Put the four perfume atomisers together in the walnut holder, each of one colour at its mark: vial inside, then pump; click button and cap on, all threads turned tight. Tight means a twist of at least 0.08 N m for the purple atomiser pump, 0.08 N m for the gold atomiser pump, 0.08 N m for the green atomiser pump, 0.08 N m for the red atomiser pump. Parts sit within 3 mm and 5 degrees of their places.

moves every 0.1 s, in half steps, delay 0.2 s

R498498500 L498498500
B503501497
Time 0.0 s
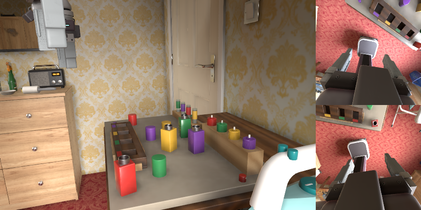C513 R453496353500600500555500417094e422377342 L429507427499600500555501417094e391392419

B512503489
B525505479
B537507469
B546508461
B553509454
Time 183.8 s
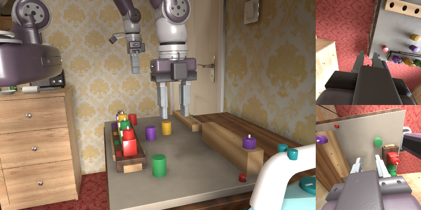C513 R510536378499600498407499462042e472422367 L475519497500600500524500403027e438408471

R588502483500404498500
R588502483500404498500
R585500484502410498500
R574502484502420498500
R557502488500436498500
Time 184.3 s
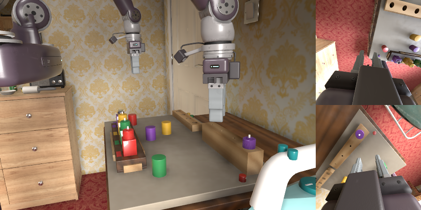C513 R537537373501600499481499402042e486434364 L475519497500600500524500403027e438408471

R537506492500454498500
R520518498500474498500
R508526498
R502518500
hold
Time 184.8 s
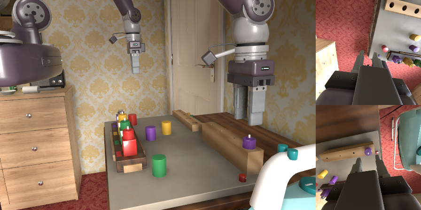C513 R548540371501600500525500403042e492443362 L475519497500600500524500403027e438408471

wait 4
R498498500
hold
hold
hold
R500518500
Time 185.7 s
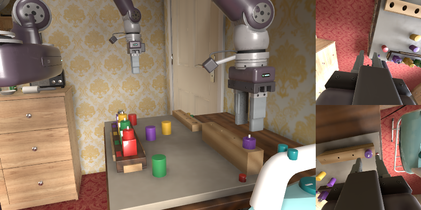C513 R549542371502600500525500403042e492444363 L475519497500600500524500403027e438408471

R500536500
R500540500
R500536498
R500528498
R498522498
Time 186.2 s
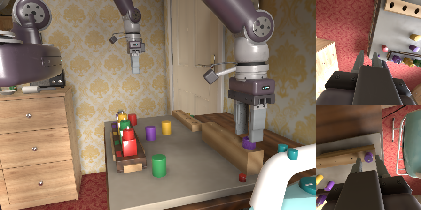C513 R549549371501600500525500403042e494448363 L475519497500600500524500403027e438408471

hold
R498502498
hold
R498498500500500500460
R498498500500500500460
R498498498500500498460
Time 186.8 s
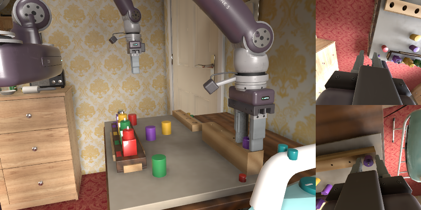C513 R549553371502600500525500403042e495452363 L475519497500600500524500403027e438408471

R498498498
hold
R498498500500500500463
hold
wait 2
R498498498
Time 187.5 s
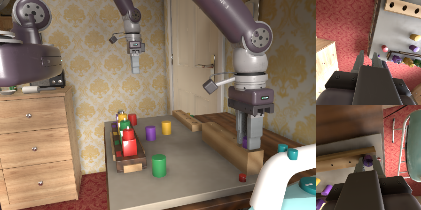C513 R549553371502600500525499403027e494452363 L475519497500600500524500403027e438408471

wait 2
R498466498
R498434498
R498416500
R493414504500500502500
R472430520
R447452542
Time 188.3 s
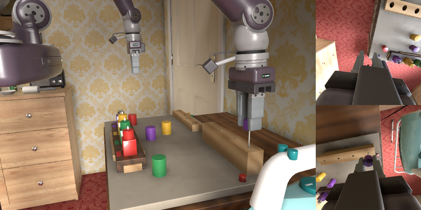C513 R549538371503600500525499403027e491440363 L475519497500600500524500403027e438408471

R428472558
R418484566
R414490569
R414492567
R414492567
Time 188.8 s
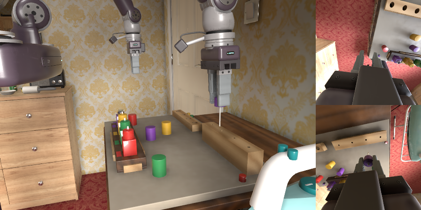C513 R531531386503600500525499403027e480427371 L475519497500600500524500403027e438408471

R412492570
R412492570
R412492570
R412492570
R412492568
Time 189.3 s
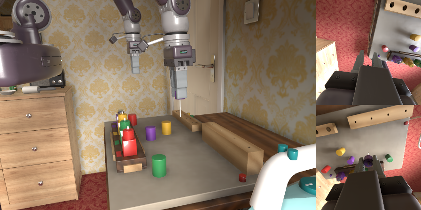C513 R511529403503600500525499403027e470421378 L475519497500600500524500403027e438408471

R412492568
R412494568
R412494570
R412492568
R414492567
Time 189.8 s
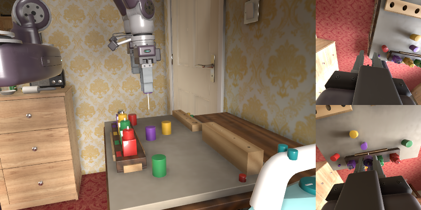C513 R486527423503600499525499403027e455417390 L475519497500600500524500403027e438408471

R416492565502500502500
R423494559
R435496549
R459510529
R482520512
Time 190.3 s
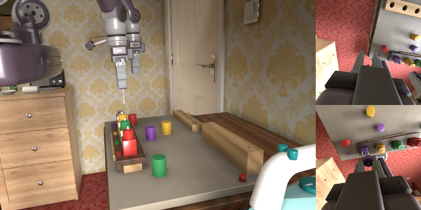C513 R467526439503600500525499403027e446417397 L475519497500600500524500403027e438408471

R494518501
hold
hold
hold
hold
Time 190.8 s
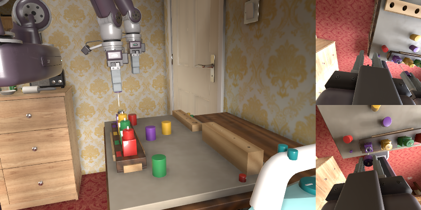C513 R464529442502600500525500403027e444419400 L475519497500600500524500403027e439408471

R502512498
R504530497
R502546498
R500552498
R499548496
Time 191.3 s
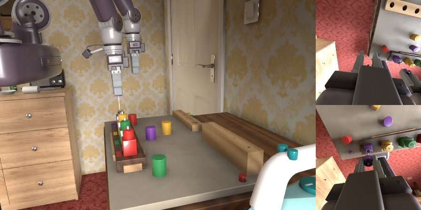C513 R464535442502600500525499403027e445423403 L475519497500600500524500403027e438408471

R499538496
R500522498
hold
hold
hold
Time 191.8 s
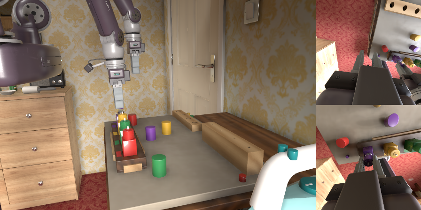C513 R464544442502600500525500403027e447429406 L475519497500600500524500403027e438408471

hold
hold
R499498496
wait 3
R500510498
R500520498
R500522498
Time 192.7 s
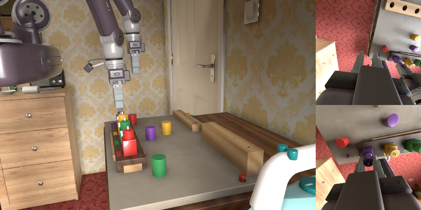C513 R464544441502600500525500403027e447430406 L475519497500600500524500403027e438408471

R499518496
R497510496
hold
hold
R498502498500546500500
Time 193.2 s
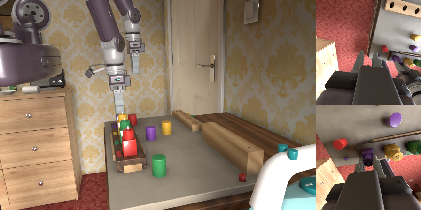C513 R465548441502600500525500403027e447433407 L475519497500600500524500403027e439408471

R497502496502590500500
R497502496502608500500
R497502496500608502500
R497502495500610502500
R497500495500610500500
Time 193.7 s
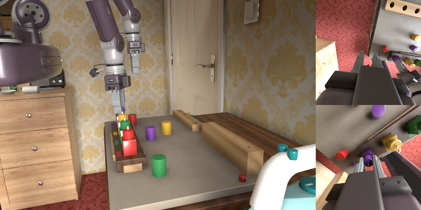C513 R464548441502600499473500404027e447433407 L475519497500600500524500403027e438408471

R497500495500610500500
R496500493500610500500
R494500493500610502500
R494500493498602502500
R497502495498564502500
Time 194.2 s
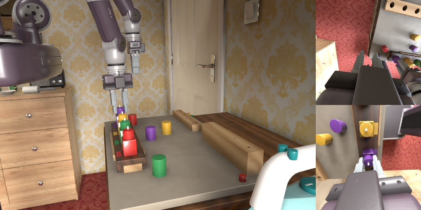C513 R465548442501600499402501482027e448433407 L475519497500600500524500403027e438408471

R497502495498524500511
hold
hold
hold
R498496498500492500500
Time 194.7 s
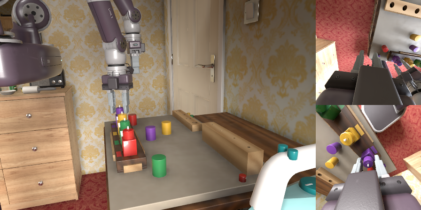C513 R464549441500600498402500521038e448434408 L475519497500600500524500403027e438408471

R498496498500450500500
R500498498500406500500
R502498498500384500500
R500498498500380500500
R500498498500380500500
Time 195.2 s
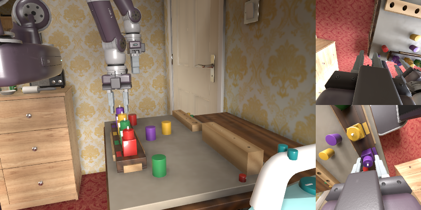C513 R464549441500600498403500474038e448433408 L475519497500600500524500403027e438408471

R500498498500382500500
R500498498500380500500
R500498498500380500500
R500498498500380500500
R500500498500380500500
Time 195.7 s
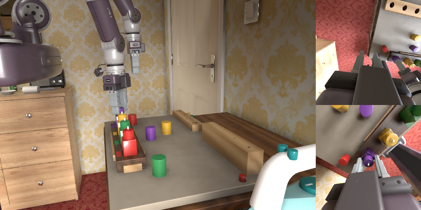C513 R465549441502600499471500404038e448433408 L475519497500600500524500403027e438408471

R500500498500380500500
R500498498500380500500
R498496498500380500500
R498498498500380498500
R498498498500380498500
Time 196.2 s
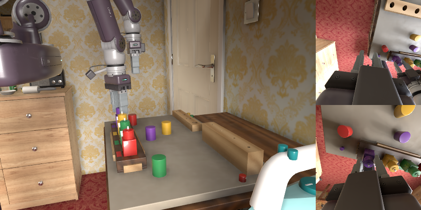C513 R465549441501600502581500441038e449432407 L475519497500600500524500403027e438408471

R498498498500380500500
R500498498500380500500
R500500498500380500500
R499500496500380500500
R499498496500380500500
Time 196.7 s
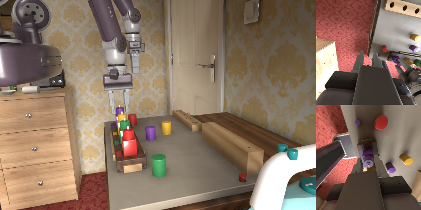C513 R465548442499600502588500547038e449432407 L475519497500600500524500403027e438408471

R499498496500380498500
R500498498500380498500
R498498498500380500500
R500498498500380500500
R499498496500380500500
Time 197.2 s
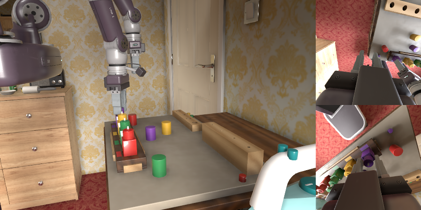C513 R465549441498600500496500600038e449433408 L475519497500600500524500403027e438408471

R499498496500388500500
R500498498502430500500
R500498498502476500462
hold
R498498498500500500500
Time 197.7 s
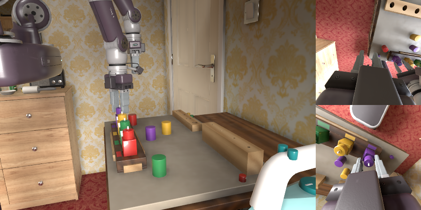C513 R465549441499600498422500562038e449433408 L475519497500600500524500403027e438408471

hold
hold
hold
R500498498500550500500
R500498498500600500500
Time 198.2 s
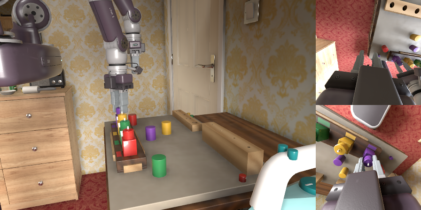C513 R465548441499600498421500561027e449433408 L475519497500600500524500403027e438408471

R500498498500618500500
R498498498500620500500
R498498498500620500500
R500498498502620500500
R500498500502620500500
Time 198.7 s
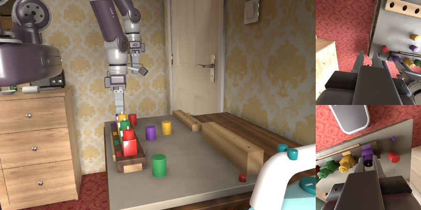C513 R465549441498600500501500600027e450433408 L475519497500600500524500403027e438408471

R500498500500620500500
R500498498500620500500
R500498498500620500500
R500498498500620500500
R500498498500620500500
